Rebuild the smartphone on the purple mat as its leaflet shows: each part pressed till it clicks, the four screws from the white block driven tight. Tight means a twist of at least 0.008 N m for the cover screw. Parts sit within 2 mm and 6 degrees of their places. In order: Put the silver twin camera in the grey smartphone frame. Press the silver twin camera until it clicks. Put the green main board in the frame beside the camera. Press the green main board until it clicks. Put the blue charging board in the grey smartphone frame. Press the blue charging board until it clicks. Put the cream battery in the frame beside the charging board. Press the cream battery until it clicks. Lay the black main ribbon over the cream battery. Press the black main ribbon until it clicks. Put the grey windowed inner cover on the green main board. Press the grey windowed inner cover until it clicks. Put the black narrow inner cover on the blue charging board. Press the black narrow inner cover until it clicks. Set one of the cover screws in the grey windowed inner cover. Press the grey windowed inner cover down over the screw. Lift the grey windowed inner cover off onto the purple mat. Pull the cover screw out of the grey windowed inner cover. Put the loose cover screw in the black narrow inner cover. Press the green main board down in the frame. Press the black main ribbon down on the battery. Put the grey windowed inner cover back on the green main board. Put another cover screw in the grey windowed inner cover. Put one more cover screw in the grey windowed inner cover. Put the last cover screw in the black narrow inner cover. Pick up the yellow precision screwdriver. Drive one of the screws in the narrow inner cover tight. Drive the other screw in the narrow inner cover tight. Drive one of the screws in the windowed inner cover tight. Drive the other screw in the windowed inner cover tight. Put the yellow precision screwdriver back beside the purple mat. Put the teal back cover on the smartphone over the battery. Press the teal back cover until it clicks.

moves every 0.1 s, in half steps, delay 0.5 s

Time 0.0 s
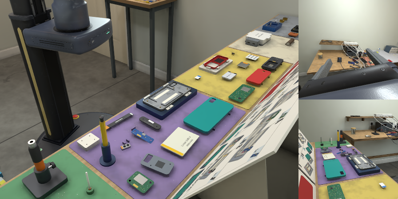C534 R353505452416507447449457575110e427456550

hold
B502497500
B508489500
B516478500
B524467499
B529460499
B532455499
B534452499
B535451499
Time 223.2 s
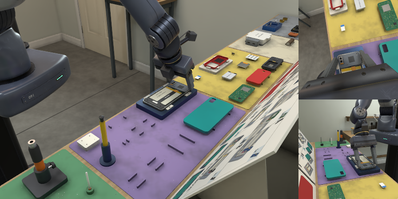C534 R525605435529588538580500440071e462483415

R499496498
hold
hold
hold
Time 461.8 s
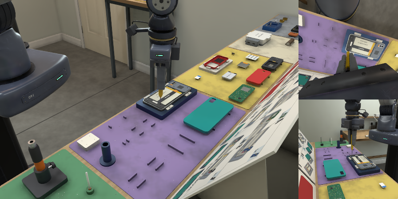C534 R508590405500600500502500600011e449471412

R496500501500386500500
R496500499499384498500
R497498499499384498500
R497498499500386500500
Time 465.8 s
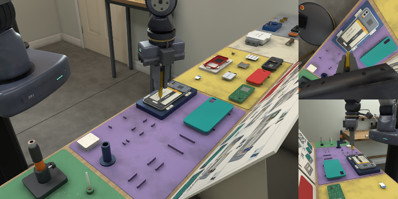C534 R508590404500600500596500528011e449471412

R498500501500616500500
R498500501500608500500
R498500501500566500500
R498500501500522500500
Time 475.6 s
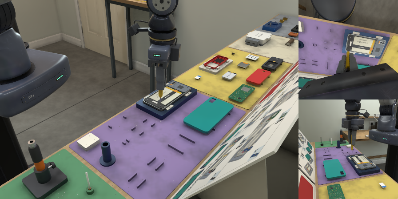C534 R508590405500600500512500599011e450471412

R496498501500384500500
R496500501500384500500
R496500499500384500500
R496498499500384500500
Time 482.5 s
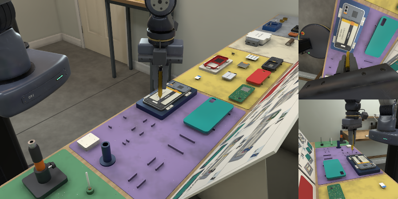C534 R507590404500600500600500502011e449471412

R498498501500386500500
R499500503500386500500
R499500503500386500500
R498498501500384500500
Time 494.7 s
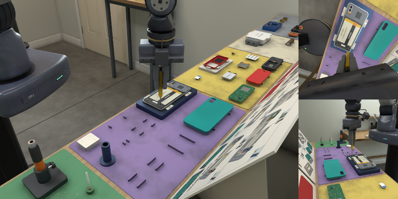C534 R508590404500600500599500513011e449471412

R499498503500394500500
R498498501500436500500
R497498499500476500500
hold
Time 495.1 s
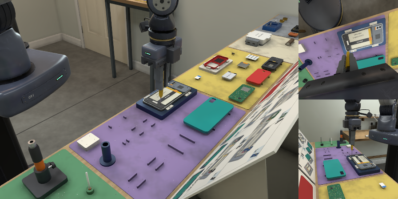C534 R508590404500600500553500584011e450471412

hold
R499502498
hold
R498502501
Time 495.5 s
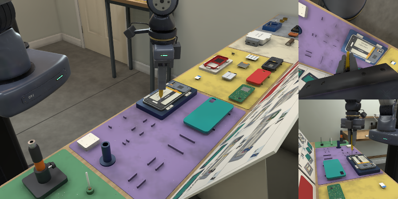C534 R508590405500600500495500600011e450471412

hold
hold
hold
R497502499502548499500
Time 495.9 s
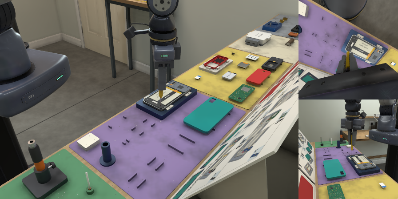C534 R508591405500600500494500600011e450471412

R497502497502598499500
R497502497500614500500
R496502499500616500500
R496502499500614500500
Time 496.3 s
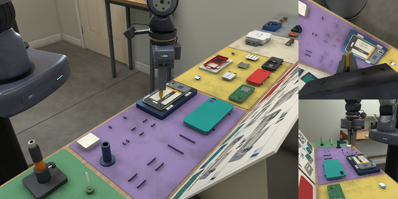C534 R508591405500600499494501600011e450471412

R496502499500618500500
R496502499500614500500
R496502499500616500500
R496502499499616498500
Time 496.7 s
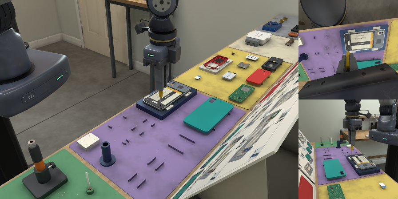C534 R508591404500600500558500581011e450471412

R496502501499614498500
R496502501502616499500
R496502501502616499500
R496502501500616500500
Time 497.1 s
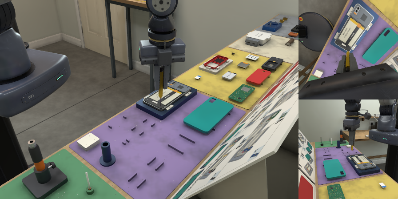C534 R508591404500600500600501506011e450471412

R497502503500606500500
R499502503500566500500
R498502501
hold
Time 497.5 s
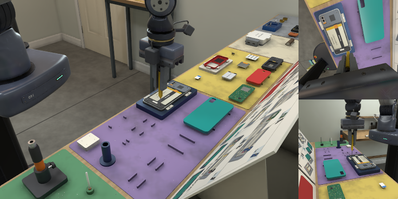C534 R507591404500600500568500427011e449471412

hold
hold
hold
hold
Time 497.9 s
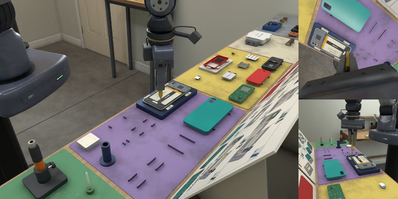C534 R507591405500600500512500401011e449471412

hold
hold
hold
hold
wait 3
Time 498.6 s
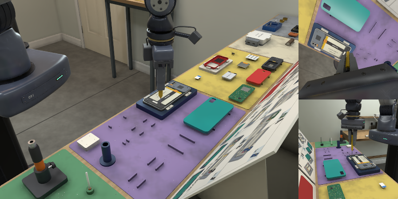C534 R507591405500600500512500401011e449471412

hold
R497496499
R497492499
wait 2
R498498501
hold
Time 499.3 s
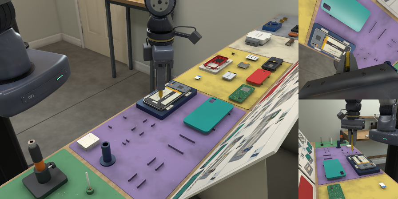C534 R507591405500600500512500401011e449471412

hold
hold
hold
hold
hold
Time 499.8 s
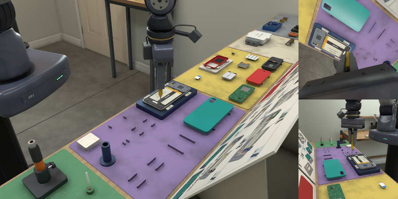C534 R507590405500600500513500401011e449470412

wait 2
R504492507500492500500
R512482517500480500500
R523470530500458500500
R533464542500440500500
R536462551500426500500
R530466551500418500500
R521470546502416499500
R514474542502414499500
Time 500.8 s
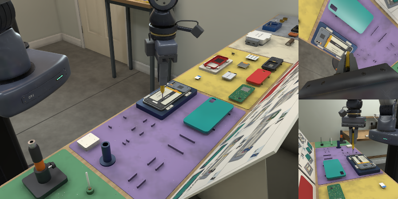C534 R509587408500600500524500403011e448470413

R504482532500416500500
R495490523500416500500
R485498511500414500500
R475504502500416500500
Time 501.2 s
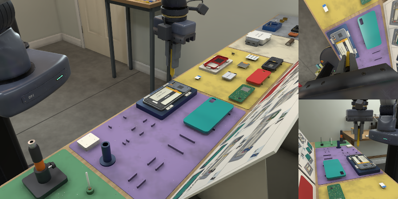C534 R517580419500600500574500432011e449470418

R468512492500416500500
R461518483501414502500
R455524473501416502500
R450530464500418500500
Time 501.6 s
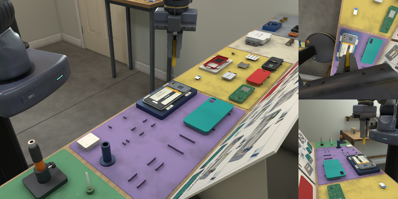C534 R517577425500600500600500491011e448470422

R448534458500422500500
R455532458500434500500
R467526469500452500500
R479516482500472500500
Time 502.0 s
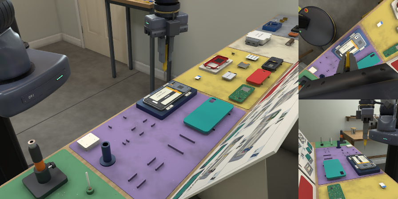C534 R510580423500600500585500553011e445468421

R491508490
R494502496500496500500
hold
hold
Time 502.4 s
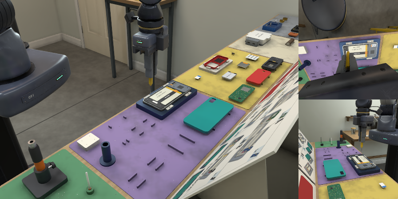C534 R500587414500600500545500589011e443466417

hold
hold
hold
hold
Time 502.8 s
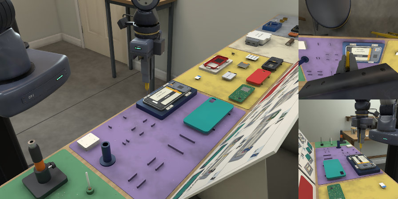C534 R498589413500600500536500593011e443466416

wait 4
R500498500500456500500
R500498500500414500500
R498500501500400500500
R498500501500398500500
R498498501500396500500
R498498501500396500500
R496498501500398500500
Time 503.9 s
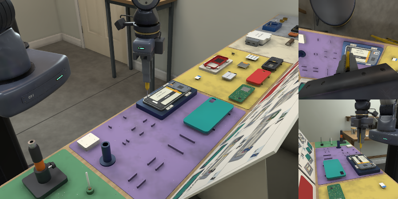C534 R499589413500600500514500599011e443466416

R496500501500398500500
R498500501499396498500
R498498501500398500500
R496498499500398500500
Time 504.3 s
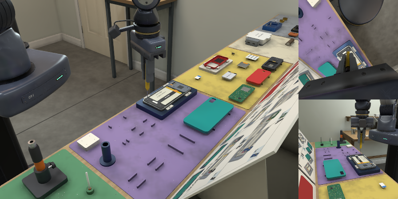C534 R499589413500600500440500580011e444466416

R496498499500398500500
R497498499500396500500
R497498499500398500500
R497500497500398500500
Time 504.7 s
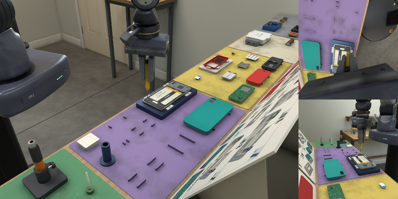C534 R498589414500600500401500515011e443466416

R497500497500406500500
R497498499500442500500
hold
hold
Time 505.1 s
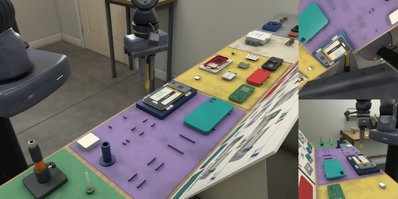C534 R498589414500600500420500440011e443466416

R497500499
hold
hold
hold
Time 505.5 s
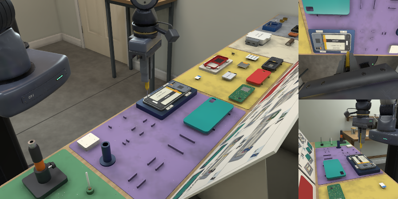C534 R498589413500600500463500407011e443466416

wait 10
R498502501502498499500
R498504501
R497502499500500500500
hold
hold
R497502499
R499504498
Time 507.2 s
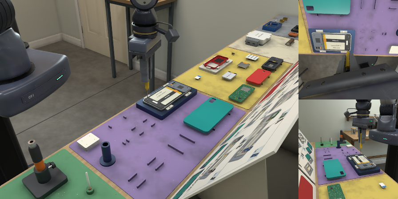C534 R498589413500600500463500407011e443466416

hold
hold
R498500501
hold
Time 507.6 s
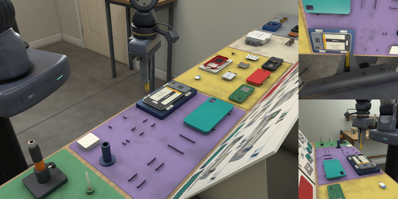C534 R498590413500600500463500407011e443466416

hold
R500500500500548500500
R500502500500598500500
R500502500500614500500
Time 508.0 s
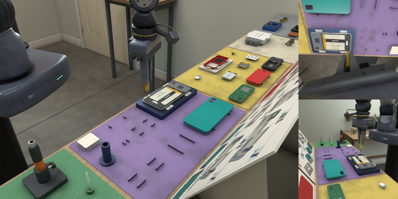C534 R498590413500600500463500407011e444467416

R500502500499616498500
R500502500500616500500
R499500498500614500500
R499500498500614500500
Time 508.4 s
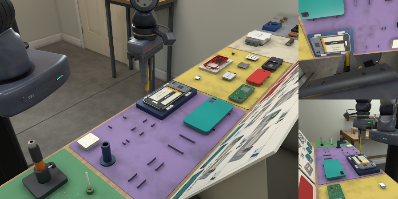C534 R498590414500600500441500419011e444467416

R501502497500616500500
R501502497500614500500
R499500498500616500500
R499500496499614498500
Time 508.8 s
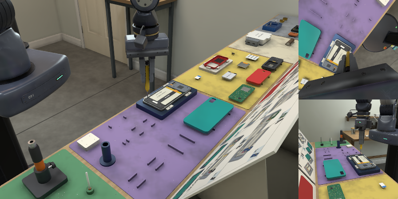C534 R498590414500600500400500493011e444467416

R499502496500614500500
R499500496502616499500
R497500497500614500500
R497500497500614500500
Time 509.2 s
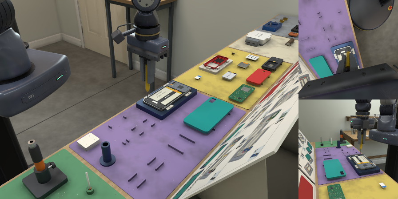C534 R499590413500600500432500573011e444467416

R497500497500616500500
R497500499500616500500
R496500499499616498500
R496500499499616498500
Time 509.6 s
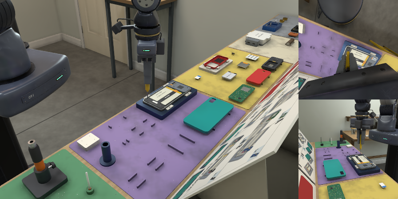C534 R499590413500600500512500599011e444467416

R496500499500614500500
R497500499500616500500
R496500499500614500500
R496500501500614500500
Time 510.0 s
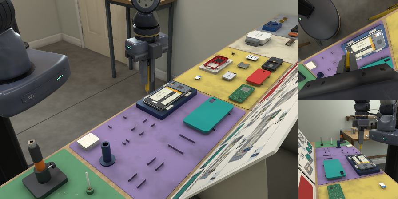C534 R498590413499600500585500553011e444467416

R496500501500614500500
R498500501500616500500
R498500501500606500500
R498500501500568500500
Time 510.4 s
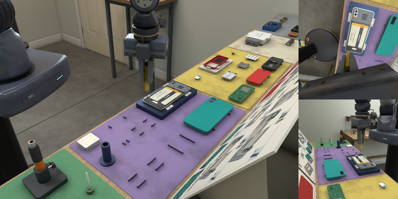C534 R498590413500600500595500469011e444467416

hold
hold
hold
hold
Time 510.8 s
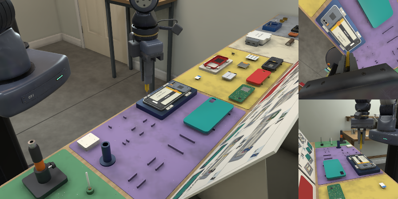C534 R498590413500600500538500407011e444467416

R497498499
R497496499500492500500
R499496498500452500500
R499496498500408500500
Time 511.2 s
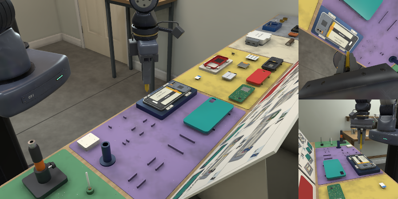C534 R498590413500600500519500402011e444467416

R499498498500390500500
R501498497500388500500
R501500497502386499500
R499500498502386499500
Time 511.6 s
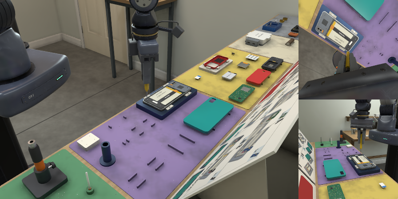C534 R497590413500600500526500404011e444466416

R499498498500386500500
R501498497500384500500
R502498499500384500500
R500500500500386500500
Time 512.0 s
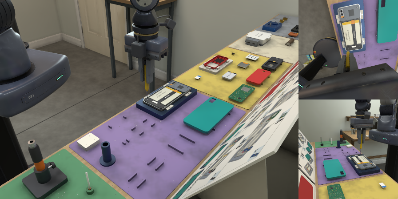C534 R498590413499600500589500455011e444466416

R501500502500386500500
R501498502500386500500
R498498501500386500500
R498498501500386500500
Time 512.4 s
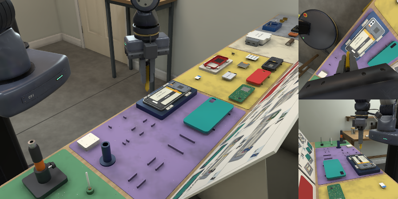C534 R498590412500600500592500540011e444467416

R498498501500384500500
R498498501500386500500
R498500501500386500500
R498500501500384500500
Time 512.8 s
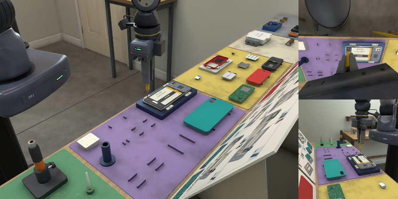C534 R499590413500600500528500596011e444467416

R496500501500384500500
R496498501500388500500
R496498501500384500500
R496498499500384500500
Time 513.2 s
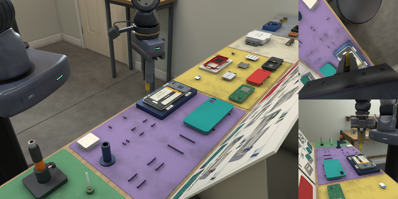C534 R499590413500600500444500583011e444467416

R496498499500386500500
R497498499500384500500
R497500497500384500500
R497500497500394500500
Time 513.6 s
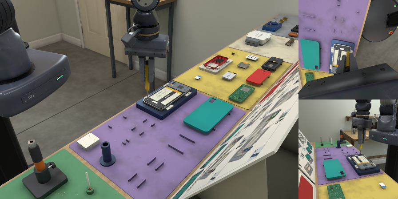C534 R498590414500600500400500509011e444467416

R497498499500436500500
R497498499500476500500
hold
hold
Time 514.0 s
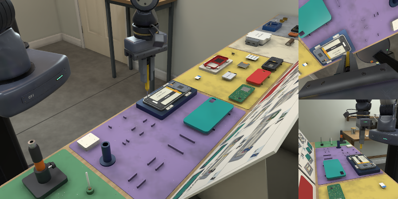C534 R498590414500600500430500429011e444466416

R498502501
hold
R497502499
hold
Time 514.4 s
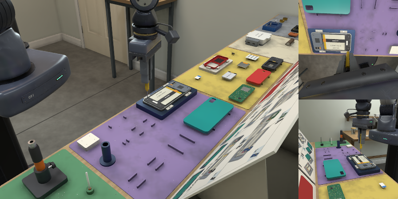C534 R498590413500600500463500407011e444466416

hold
R500500500500548500500
R500500500500596500500
R500502500499614498500
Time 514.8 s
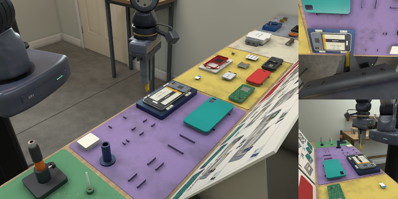C534 R498590413500600500463500407011e444467416

R500502500499614498500
R500500500500616500500
R501500497500614500500
R501500497500614500500
